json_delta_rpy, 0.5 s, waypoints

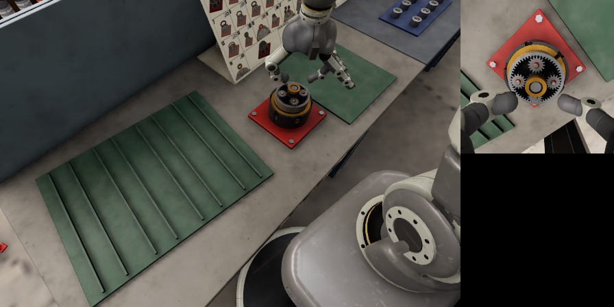R 455 -171 154, 0 0 -100, -60 -80 0, 47, tips 0 -35 159, 30 119 162, 0 35 163, -30 124 157. Base. Camera 137 269 670, 41 -29 -86, -60 -80 -2

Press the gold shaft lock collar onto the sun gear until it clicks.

{"arm": {"position": {"x": -0.4, "y": 0.2, "z": 64.6}, "rotation": {"roll": 0.0, "pitch": 0.1, "yaw": 0.0}, "grip": 0.59, "thumb": {"thumb_x": 0.0, "thumb_y": -23.4, "thumb_z": 16.8}, "index": {"index_x": 0.0, "index_y": 2.1, "index_z": -2.2}, "middle": {"middle_x": 0.0, "middle_y": 21.0, "middle_z": 15.0}, "ring": {"ring_x": 0.0, "ring_y": -0.1, "ring_z": 0.1}}, "base": {"forward": 0.0, "left": -0.1, "turn_left": 0.0}}
